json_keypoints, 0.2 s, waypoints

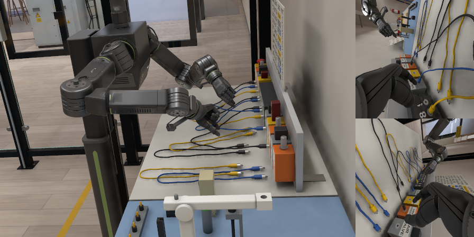R 419 -403 171, 64 2 -76, 0 100 3, 20, tips 13 17 105, 13 62 106, 5 37 62, -8 34 55, -18 32 50. L 473 -61 128, 64 0 -77, -3 100 -3, 15, tips 13 -21 104, 13 -60 105, 5 -36 62, -8 -34 55, -18 -33 50. Base. Camera 476 -1630 721, -13 92 -38, 99 10 -10
{"right": {"points": [341.5, -405.5, 262.7, 418.7, -422.5, 170.3, 418.8, -382.8, 171.6], "thumb": [12.7, 16.9, 104.6], "index": [12.9, 61.6, 105.5], "middle": [5.5, 36.8, 62.2], "ring": [-8.1, 33.9, 55.4], "little": [-18.3, 32.5, 50.3]}, "left": {"points": [396.3, -60.8, 220.1, 472.6, -43.7, 127.5, 473.8, -78.5, 128.5], "thumb": [12.6, -20.5, 104.4], "index": [12.9, -59.5, 105.1], "middle": [5.1, -36.3, 62.2], "ring": [-8.1, -33.8, 55.3], "little": [-18.0, -32.7, 49.8]}, "base": [0.0, 0.0, 0.000]}

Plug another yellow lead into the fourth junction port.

{"right": {"points": [341.5, -405.7, 262.7, 418.7, -422.7, 170.3, 418.8, -383.1, 171.5], "thumb": [12.4, 16.3, 104.2], "index": [12.9, 61.9, 105.7], "middle": [5.5, 36.9, 62.4], "little": [-18.2, 32.4, 50.3]}, "left": {"points": [404.4, -74.7, 204.4, 476.6, -45.1, 111.8, 483.6, -78.0, 112.8], "thumb": [12.6, -19.5, 104.4], "index": [12.8, -57.8, 105.0], "middle": [4.7, -36.4, 62.5], "ring": [-8.2, -34.0, 54.5], "little": [-17.6, -32.6, 49.5]}}
